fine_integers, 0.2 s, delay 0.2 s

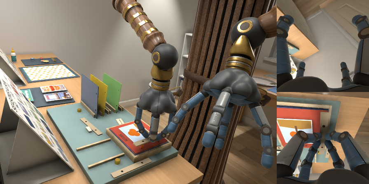R 521 206 102, 2 0 -100, 67 75 2, 16, tips 0 -18 179, 19 4 179, 3 18 179, -19 -4 179. L 555 456 242, 47 22 -85, -36 93 4, 195, tips 0 110 179, 110 0 179, 0 -110 179, -110 0 179. Base. Camera 979 675 531, -58 -72 -38, -80 59 10
52138,20618,10189,11130,29138,151,1592,0,-1792,17892,1933,375,17910,309,1760,17941,-1937,-385,17925,55535,45593,24241,-4630,25634,1858,19540,0,10954,17866,10960,16,17902,20,-10989,17894,-10961,31,17878,0,0,0

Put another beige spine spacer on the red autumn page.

52163,20556,9163,11135,29133,173,119,0,-1253,17667,1202,10,17550,14,997,17570,-1187,-41,17555,55547,45548,24251,-4630,25638,1856,19540,0,10953,17863,10974,41,17910,-22,-10973,17902,-10919,32,17906,-1,-4,-1
